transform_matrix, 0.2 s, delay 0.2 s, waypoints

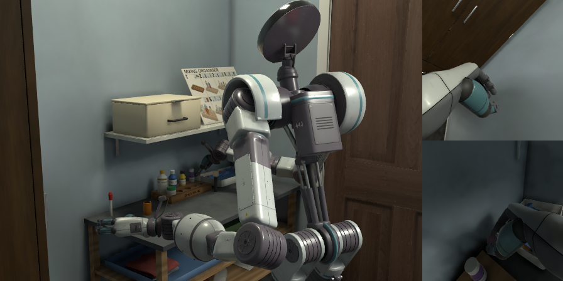R 918 -61 71, 45 46 -77, 73 -69 1, 13, tips 21 36 153, 23 81 155, 9 56 79. L 333 614 98, 91 38 -18, 37 -93 -9, 22, tips 21 -37 154, 30 -80 155, 6 -79 155. Base. Camera -1296 1068 718, 86 -47 -19, -48 -88 0
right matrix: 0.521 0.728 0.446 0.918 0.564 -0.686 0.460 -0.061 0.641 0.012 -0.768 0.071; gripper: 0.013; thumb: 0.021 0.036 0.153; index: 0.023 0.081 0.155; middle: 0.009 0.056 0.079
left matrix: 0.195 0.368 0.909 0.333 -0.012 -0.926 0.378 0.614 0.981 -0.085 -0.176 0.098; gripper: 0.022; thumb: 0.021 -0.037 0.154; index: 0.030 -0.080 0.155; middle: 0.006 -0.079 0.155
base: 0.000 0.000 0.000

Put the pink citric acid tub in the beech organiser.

right matrix: 0.521 0.728 0.446 0.917 0.565 -0.685 0.460 -0.062 0.640 0.012 -0.768 0.080; gripper: 0.000; thumb: 0.022 0.044 0.151; index: 0.024 0.072 0.153; middle: 0.009 0.056 0.078
left matrix: 0.199 0.369 0.908 0.333 -0.018 -0.925 0.380 0.614 0.980 -0.092 -0.178 0.098; thumb: 0.022 -0.037 0.154; index: 0.030 -0.079 0.155; middle: 0.006 -0.078 0.155
